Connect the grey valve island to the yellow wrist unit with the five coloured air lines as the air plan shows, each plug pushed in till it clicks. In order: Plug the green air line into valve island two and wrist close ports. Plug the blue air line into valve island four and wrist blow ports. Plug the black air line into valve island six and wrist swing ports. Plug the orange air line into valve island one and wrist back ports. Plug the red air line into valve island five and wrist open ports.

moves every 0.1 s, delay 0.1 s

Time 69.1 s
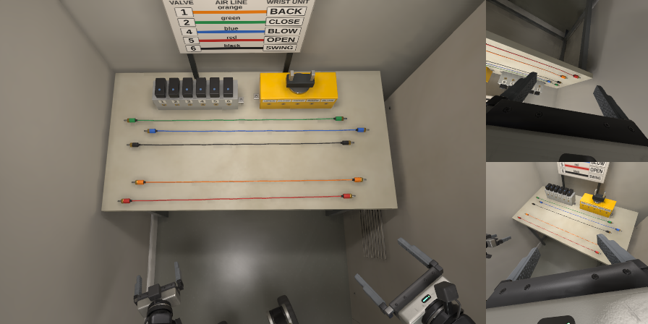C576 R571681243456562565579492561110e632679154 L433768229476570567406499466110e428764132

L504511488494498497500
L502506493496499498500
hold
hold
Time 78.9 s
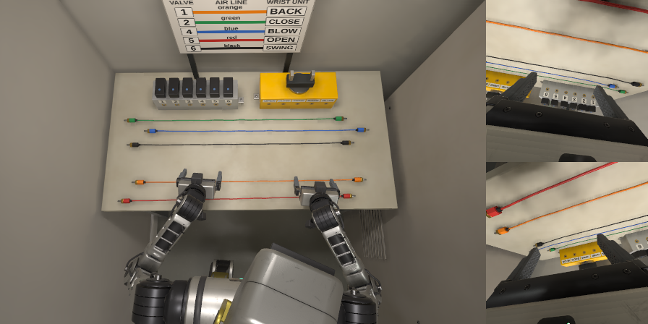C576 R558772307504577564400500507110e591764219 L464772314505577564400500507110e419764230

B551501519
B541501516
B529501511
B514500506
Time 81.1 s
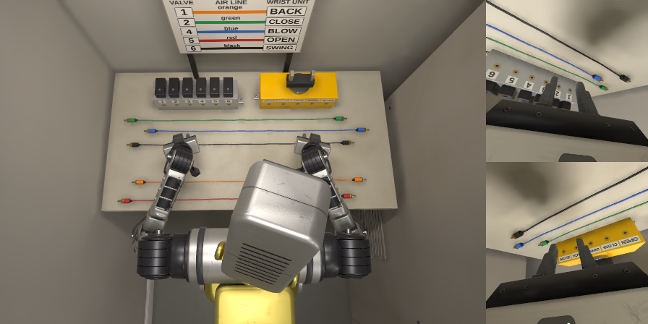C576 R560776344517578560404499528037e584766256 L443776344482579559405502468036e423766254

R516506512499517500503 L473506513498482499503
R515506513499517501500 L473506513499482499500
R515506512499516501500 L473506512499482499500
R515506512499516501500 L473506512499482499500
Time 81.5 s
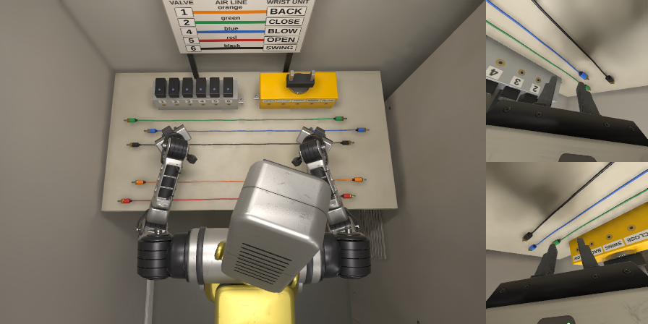C576 R567778349530579553414499551040e578767261 L431779350468580551417503444039e427766261

R515507512499516500503 L474506512498482499500
R515507512499516500500 L474506512498482499500
R515506511500516501500 L474506512499483499503
R515506511500517501500 L474505512499483499500
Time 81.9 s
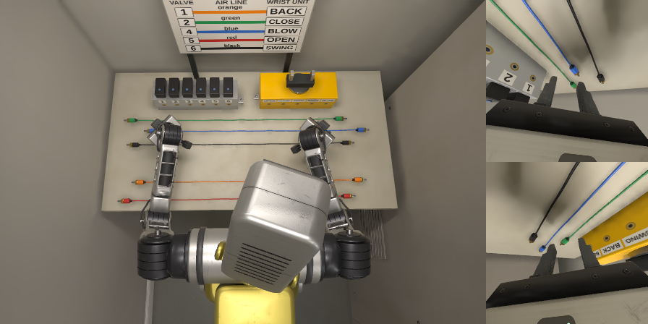C576 R574781354541580543429499570043e573766268 L420781355458582538435502424039e430764269

R515506511499517501500 L474505512499482499500e500490522
R515507512499516500500 L474506512499482498500
R516508513499516500503 L474507512499482499500
R516509514499515501500 L475508512499483499500
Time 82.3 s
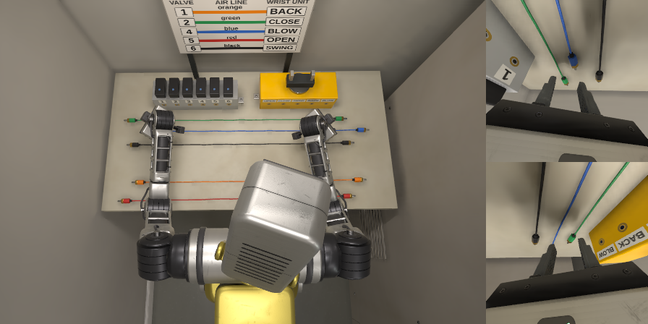C576 R581785360551581530451499587043e568763278 L407784361451584523461502408042e431759281

R516510514499514501500 L475510512499483499500
R514509512500512500500 L477510511499486499500
R511508510500509500500 L482509509499489499500
R508506508500505501500 L487507506499492499500
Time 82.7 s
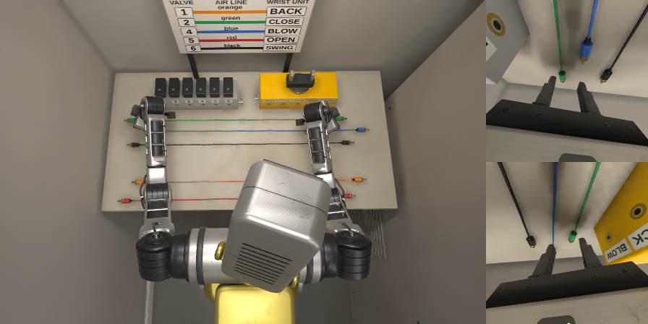C576 R587788365555582519467500594046e567759284 L398788365448585511481501402042e431754289

R506505505500503500500 L491505504500495500500
R505503503500503500500 L494503503500497500500
R503502503 L496502502
L498501501500499500500
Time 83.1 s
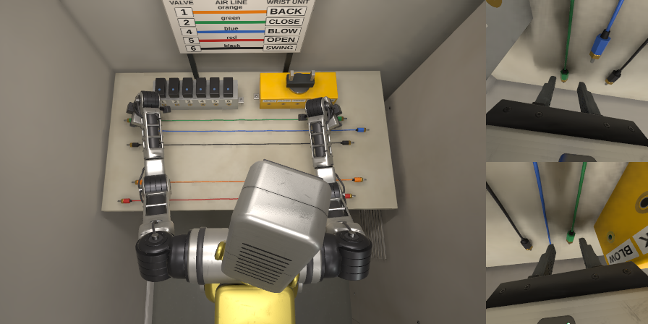C576 R590791367555582515474500596046e566757288 L393790367448585505490500401042e431750293

hold
hold
hold
R502504501500500498500 L498504500
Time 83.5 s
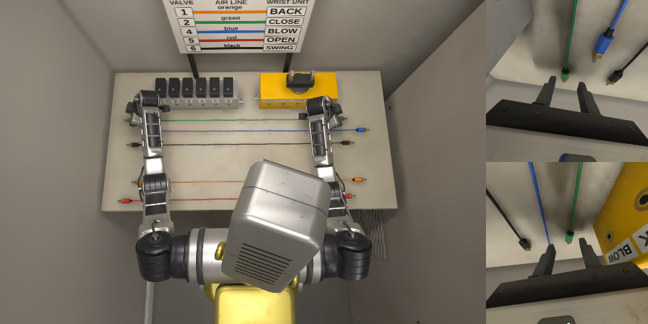C576 R590791368555582515474500597046e566756288 L393790368448585505491500400042e431749294

R505508502501500497503 L495509500
R508512503501500496500 L491513501
R509515503501500496500 L490514501
R509513503501500497500 L492513501
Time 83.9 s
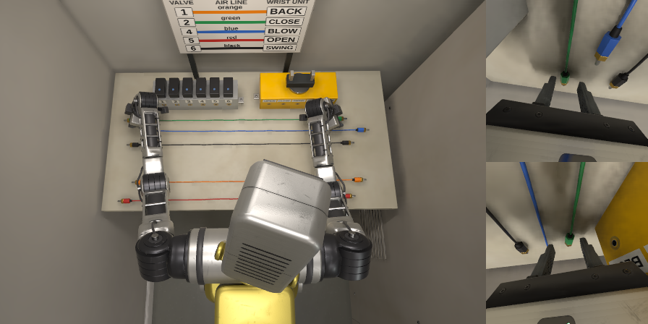C576 R592795368559579516474500597049e567757288 L390795368448585505491500400042e430749294

R507509502 L494510501
R504505501 L496506500
hold
hold
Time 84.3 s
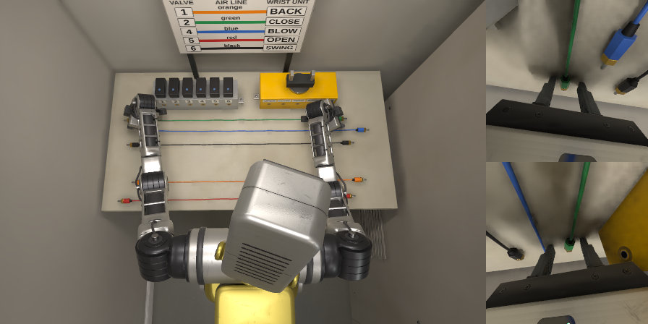C576 R595798369561578516474500597049e567756288 L388798368448585505491500400042e430748295

R500499500500500500460 L500499500500500500460
R500500500500500500460 L500500500500500500460
R500500500500500500466 L500500500500500500467
hold
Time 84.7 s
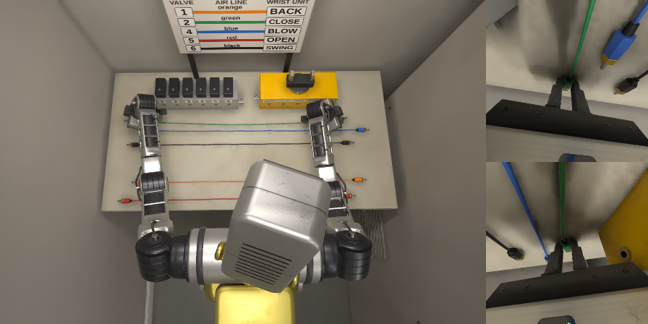C576 R595798369560578516474500597017e567756288 L388798368448585505491500400017e430748295

R500499500 L500499500500501500500
R499495498500498500500 L502495498500503500500
R496489496500495500500 L503489495500505500500
R491481492500491500500e508509486 L507481491500510500500
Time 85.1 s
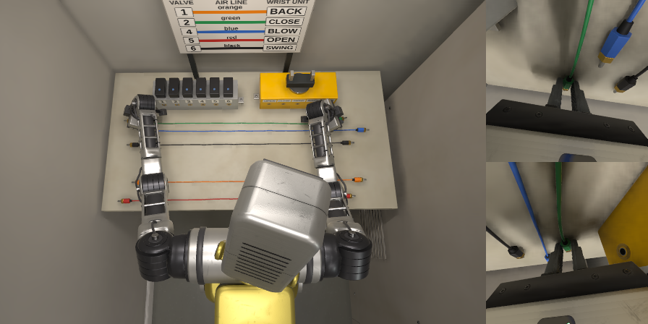C576 R594796368560578518471500596017e568758287 L389796367448585507487500401017e429750292

R486476490500488499500 L511475489500514500500
R481477490500486500500 L516477490500516500500
R477482492500484500500 L519483494500517500500
R475488495500483500500 L521489496500518500500
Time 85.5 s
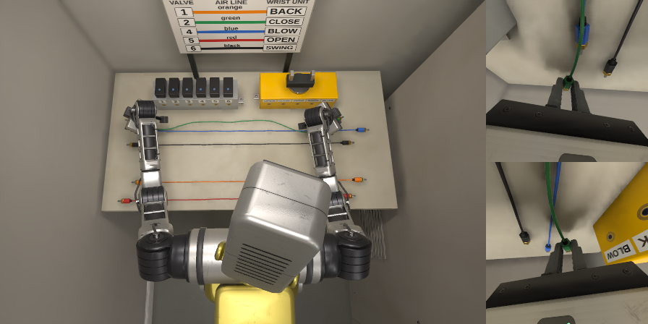C576 R586786364555578531452500588017e571762279 L395787363451585519464500407017e427756283

R472493497500483500500 L522492498500519500500
R471495499500484500500 L522495499500518500500
R470497499500484500500 L523497501500518500500e495504488
R470498499500483500500 L524498501500518500500
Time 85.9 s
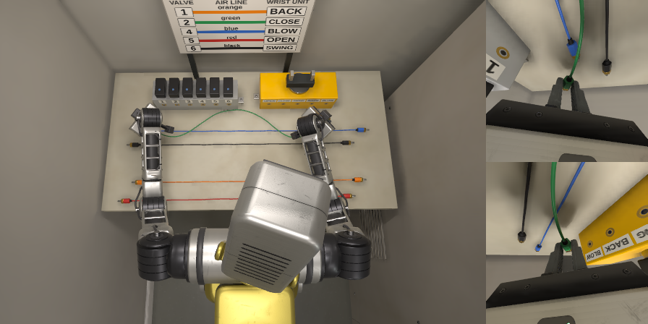C576 R576784364547578542434500575017e570764276 L404784363457585530443500418017e427759278

R470497499500483500500 L524498501500518500500
R470497499500483500500 L524497501500518500500
R470497499500484500500e503501496 L523497501500518500500
R470498498500484500500 L523497500500519500500
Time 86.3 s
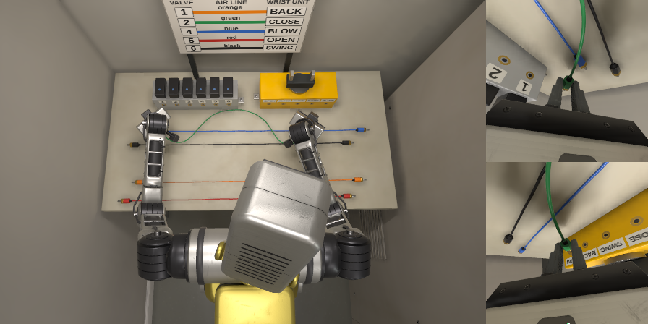C576 R561783363534577553416500554017e571765272 L415783363468585542421500439017e425761273

R470498498500483501500 L524498500500519500500
R470497498500483501500 L525498500500518499500
R471497498500483500500 L525498500499518499500
R470498499500483500500 L524498500500518500500
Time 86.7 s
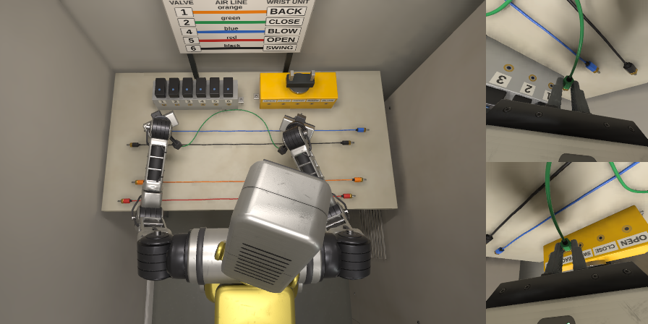C576 R548781362520578560405500531017e571765271 L426782363481585548407500462017e423761270

R472500499500484500500 L523499501500518500500
R475503501500484500500 L521502502500518500500
R480507504500485500500 L519505505500517500500
R487511508500488500500 L513510507500514500500
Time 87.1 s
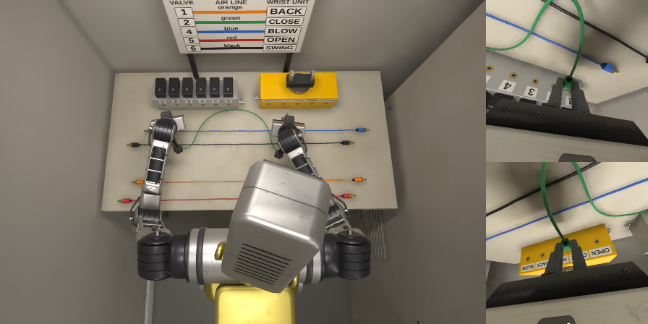C576 R539782363507578563401500511017e571765271 L434782363492585552401500485017e422761269

R494513510500491500500 L506512510500511500500
R499510509 L501511510500507499500
R500506508500498501500 L500507509500504499500
R501503507 L500504507
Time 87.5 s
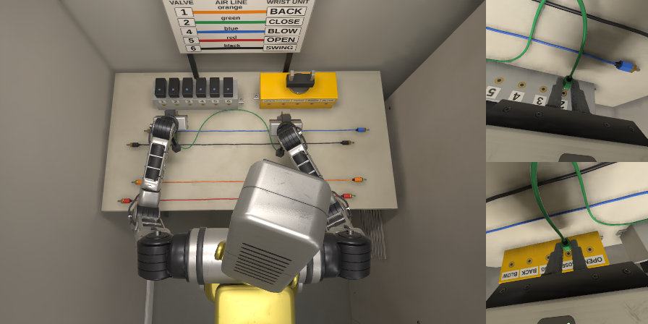C576 R536787366500578563400500500017e573764273 L436787367500585552400500499017e421760271

R501501505 L500502505
hold
hold
L500500500
hold
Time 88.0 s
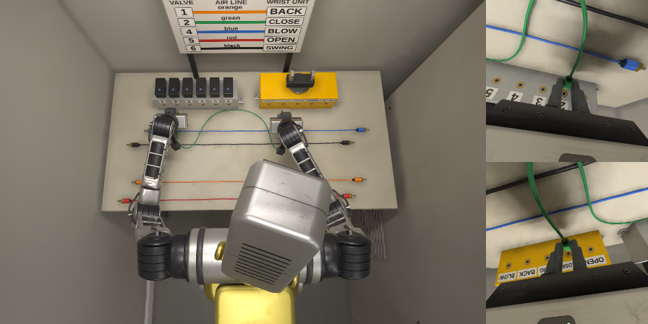C576 R536787368500578563400500500017e573764274 L436788369500585552400500500017e421760272

R500501501
R502501505 L499500504
R504500509 L498500507
R504500512 L498500509500499500500
R503500513 L499500509
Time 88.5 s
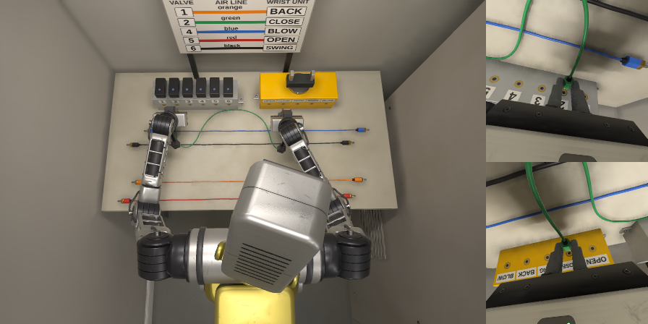C576 R537788371500578563400500500017e573763275 L436788371500585552400500500017e422759273

R501500512 L500500509
R500500510 L500501508
R500500509 L500500508
R500500509 L500500509
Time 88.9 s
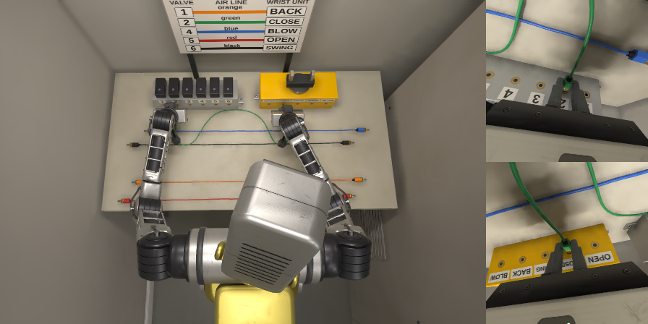C576 R538788375499578563400500500017e572762279 L436788375500585552400500499017e423758277

R500501512 L500501511
R500501513 L500501512
R500501514 L500501512
R500501516 L500501514
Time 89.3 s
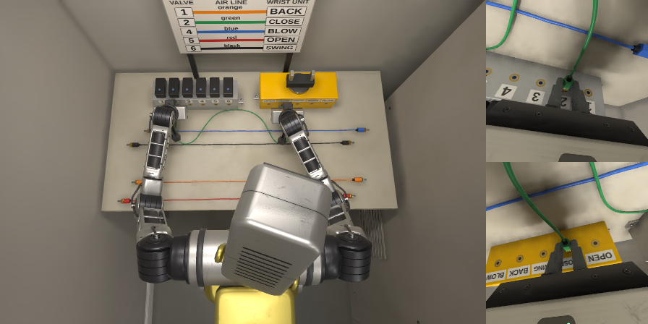C576 R538787378500578562400500500017e570760281 L436788377500586551400500499017e424757280

L500501513
L500501510
R500501509 L500501506
R500501505 L500501503
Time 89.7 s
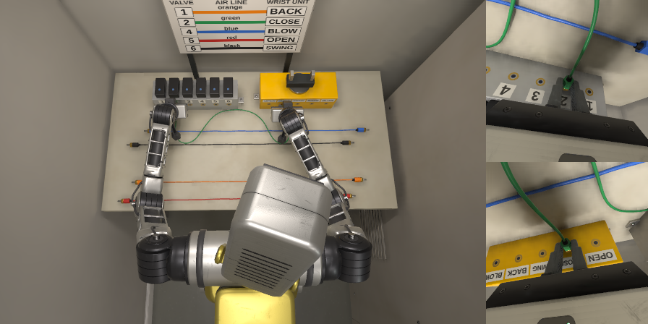C576 R538788378500579561400500500017e570760282 L436788378500586551400500499017e424756281

R501501502 L500501500502500500500
R501501499502500500500 L500501498
L500500498
L500500498
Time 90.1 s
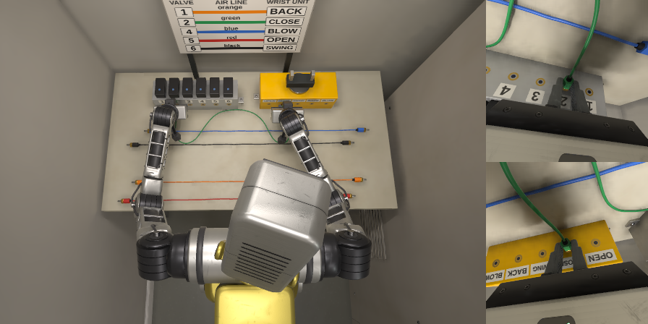C576 R538788378500578563400500500017e571761281 L436788378500585553400500499017e424757279

hold
hold
L500500497499500500517
hold
L500500498
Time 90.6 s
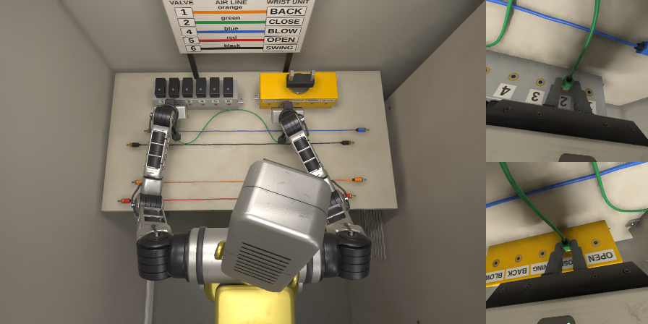C576 R538788378499577563400500500017e571761281 L436788377500585552400500499034e424757279

hold
R500500500
R500500502
R500500504
R500500506
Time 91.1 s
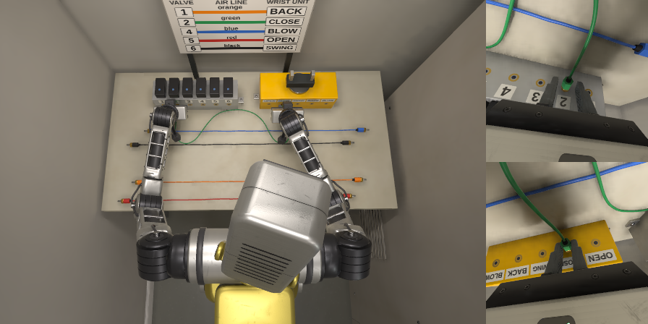C576 R538788378500578563400500500017e571761281 L436788377500585552400500499034e424757279

R500500509
R500500513
R500500515
L500502502500500500500
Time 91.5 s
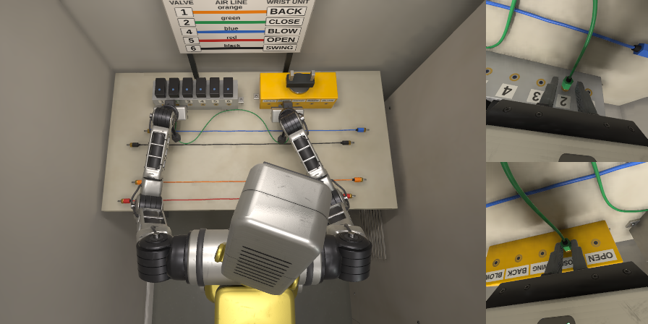C576 R538788378500579561400500500017e570760282 L436787376500585553400500499034e424757279

R500500513503500501500
R500500508
R500500504
R500500501
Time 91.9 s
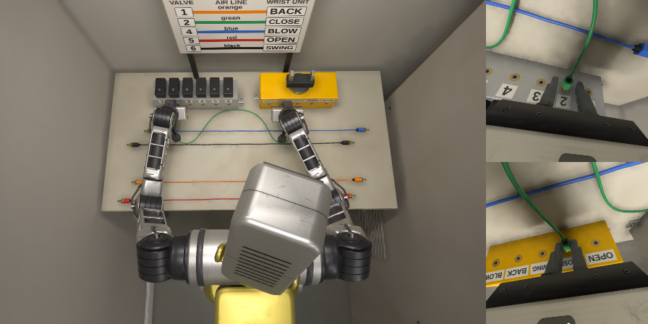C576 R538788378500579562400500500017e570760282 L436788377500585553400500499034e424757279

R500500500
hold
hold
R500500501500500500515
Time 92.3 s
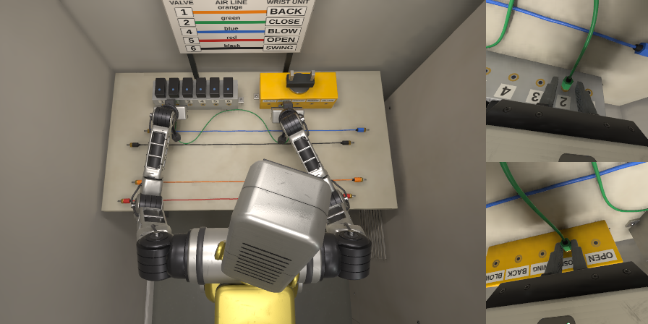C576 R538788378499578563400499500017e570761281 L436788377500585552400500499034e424757279

R500500501500500500511
R500500500
R500499499
R500499498
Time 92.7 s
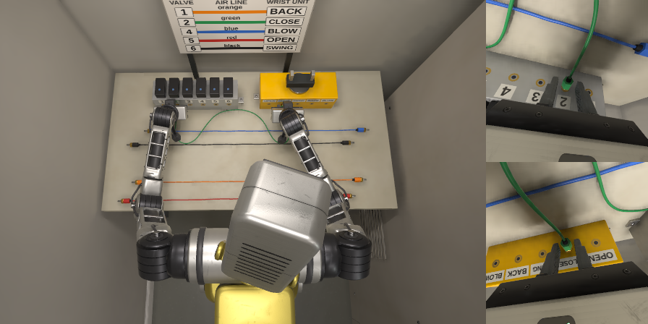C576 R538788378499578563400499500028e570761281 L436788377500585552400500499034e424757279

R500499498500500499500
hold
hold
hold
R500500500500500500472
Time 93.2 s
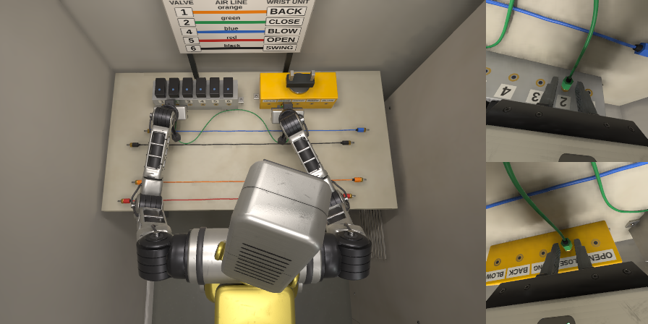C576 R538787378500578563400500500028e571761281 L436788377500585552400500499034e424757279

hold
R500500500
hold
R500500501
R500500502
R500500504
R500500506
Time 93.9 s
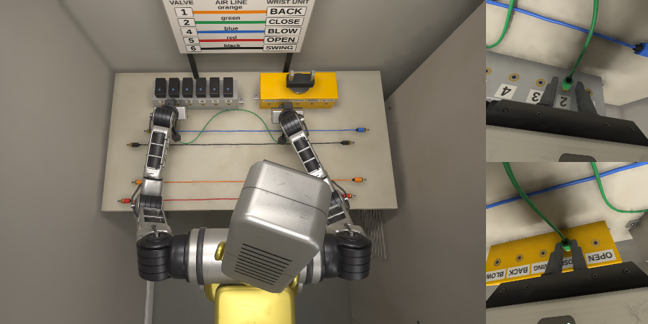C576 R538787378500578563400500500017e570761281 L436788377500585553400500499034e424757279

R500500509
R500500513
R500500515
hold
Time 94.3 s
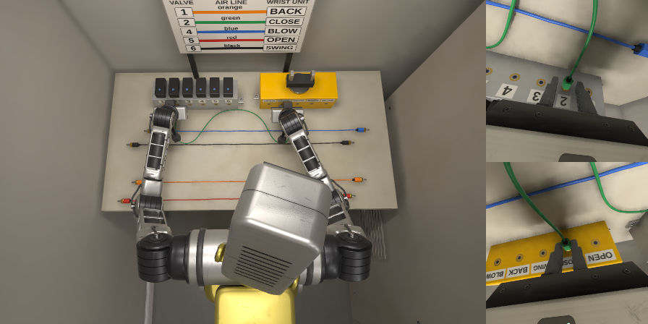C576 R538787378500579561400501500017e570760282 L436787377500585553400500499034e424757279

R500500512e503498503
R500500507504500501500
R500500504
R500500501
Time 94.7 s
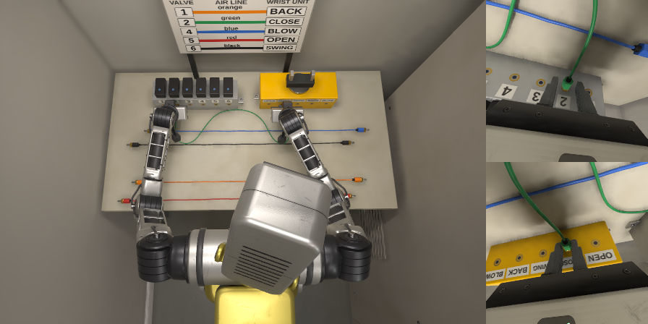C576 R538787378500579561400500500017e571760282 L436788377500585553400500499034e424757279

R500500500
hold
hold
R500500500501500500517
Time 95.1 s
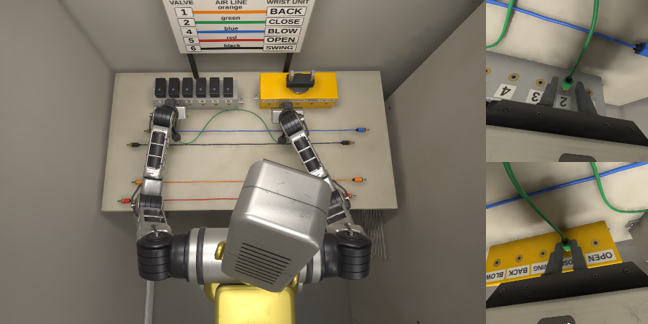C576 R538787378500578563400500500017e571761281 L436788377500585552400500499034e424757279

hold
hold
hold
R500499500 L500499499
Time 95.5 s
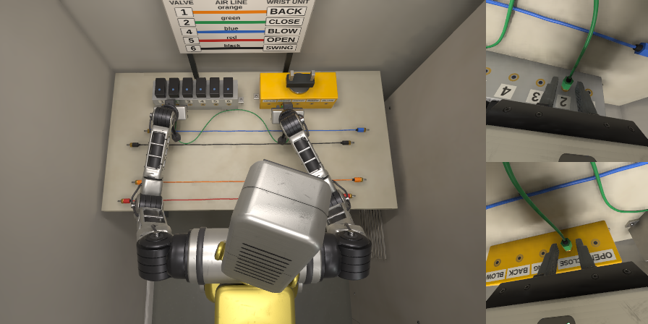C576 R538787377500578563400500500034e571761281 L436788377500585552400500499034e424757279

R500493497499503500500 L499494497500498500500
R501487494499506500500 L499488494500494500500
R505480490499511501500 L497484492500489500500
R512478488499515501500 L496484491500485500500
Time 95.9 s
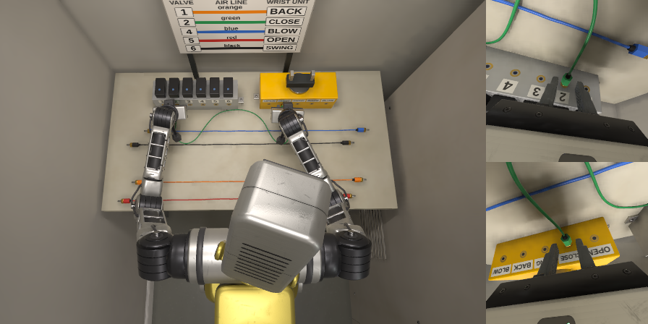C576 R538784376503578562400500506034e571761281 L435784375497585552400500493034e424757279

R519483489499517501500 L495487491500483500500
R525492491499518501500 L494492492499482500500
R530499493498519502500 L493497494499481500500
R533503494498520502500 L493499496500481500500
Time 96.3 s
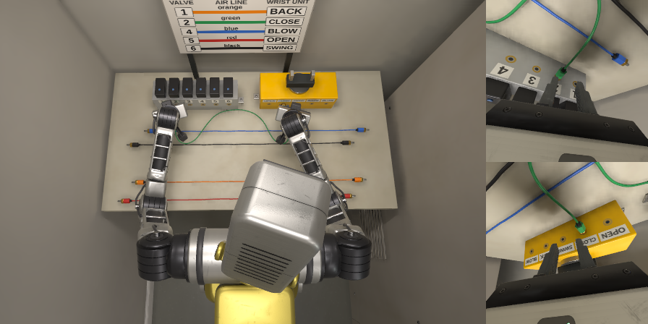C576 R547778371517579559405498531034e569761280 L433780372484585549405500468034e427759279

R534505495498519501500 L493501496500481500500
R534505495499519501500 L492501495500481500500
R534505495499519501500 L492503495500481500500
R534505494498519501500 L492504496499482499500
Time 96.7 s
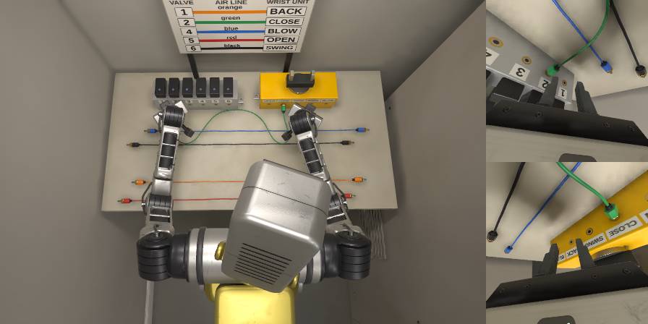C576 R563780369532581549420496559034e569762279 L429780370469585542420501440034e432759281

R534505494498519501500 L493504496499482499500
R533504494499519501500e505497504 L493504496500481500500
R533504494499519501500 L493505495500481500500
R533505494498519501500 L492505495500481500500
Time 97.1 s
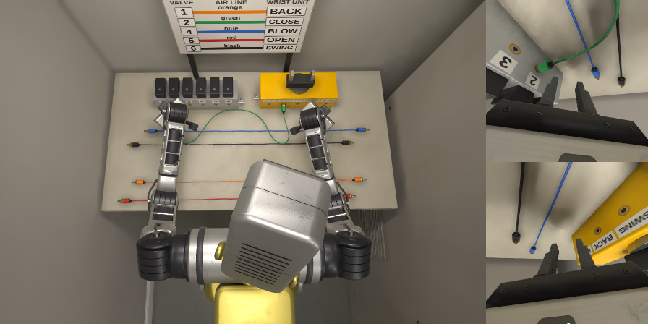C576 R578782366543583536439497580034e571761280 L426782368460586532440501420034e437759283

R532505494498518501500 L491505495500482500500
R532505494499518501500 L491505494499482500500
R533505494499519501500 L491506493499481500500
R532505493498519501500 L491506493500481500500
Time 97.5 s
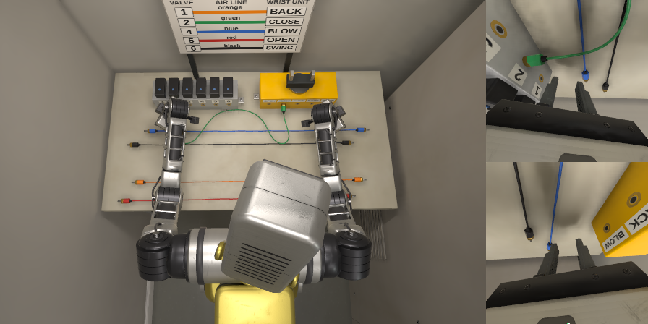C576 R592784363549584521464498593034e572759283 L422784365453586519464500407034e440757286

R532507493498519501500 L490508492500482500500
R532508493499518501500 L489508490500482500500
R529510493499516501500 L489508490500484500500
R524509494499513501500 L489507491500487500500
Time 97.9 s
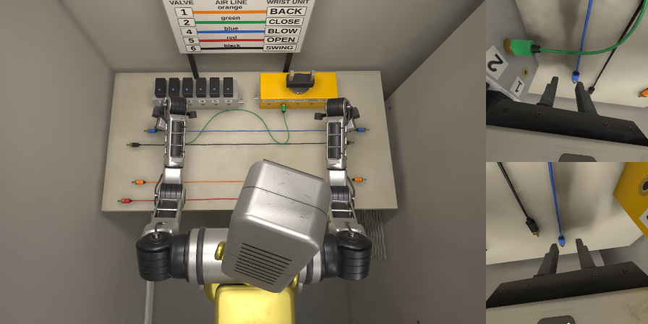C576 R605787360551586506489499599034e574756286 L417788362450586506489501401034e442756288

R516508495499509501500 L491507492499491500500
R511506497500506500500 L493505493500494500500
R507504498500504500500 L495504495500497500500
R504502499500502500500 L496503497500498500500
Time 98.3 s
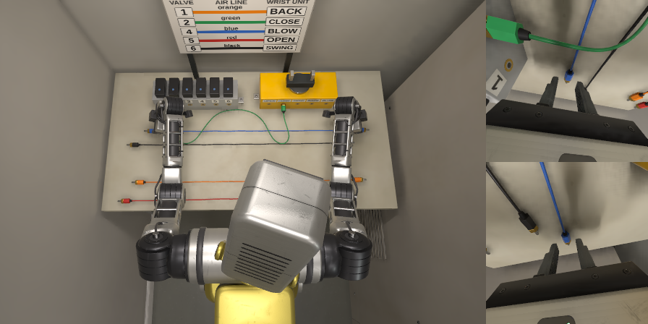C576 R610790359551586500500500600034e575755288 L414790359450586501499500400034e442756288

hold
hold
hold
R503504500 L497504499e495500499
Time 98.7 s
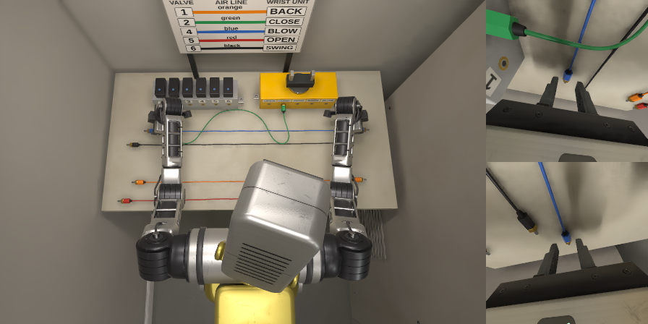C576 R611790358551586500501500600034e575755288 L414790358450586500500500400034e442757287

R505509500 L494509499e494501498
R508514500500501500500 L491513499500499500500
R509516500 L491515499
R508513500 L492514499
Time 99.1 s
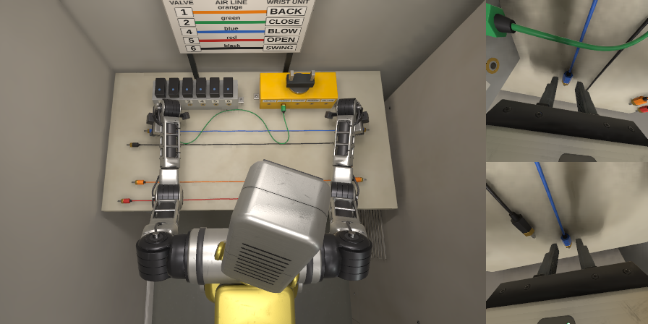C576 R613795358551586499501500600034e576755288 L411794358450586500501500400034e440757287

R506510499 L494511499
R503506500 L496506499
R501502500
hold
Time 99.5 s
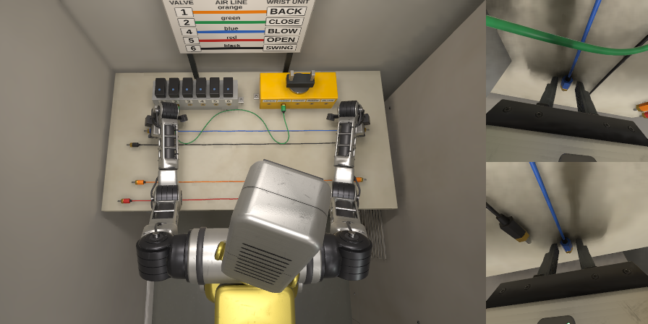C576 R616798358551586499501500600034e577755287 L409798358450586500501500400034e439757286

R500500500500500500466 L500500501500500500466
hold
R500500500
hold
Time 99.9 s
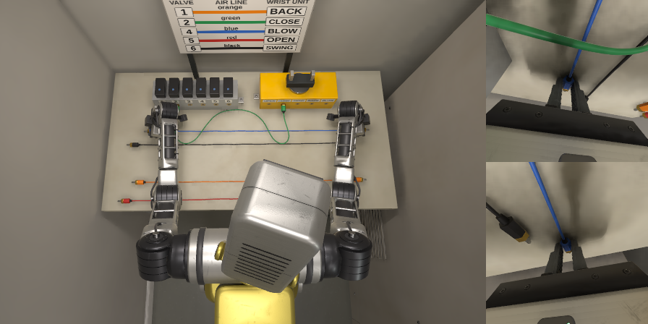C576 R616798358551586499501500600017e577755287 L409798358450586500501500400017e439757286

R500499500 L501499500
R499494500500497500500 L502494500500503500500
R497488501500494500500 L504488500500506500500
R494482502500489500500 L508481501500511500500
R490477503500485500500e507505490 L513476503500515500500
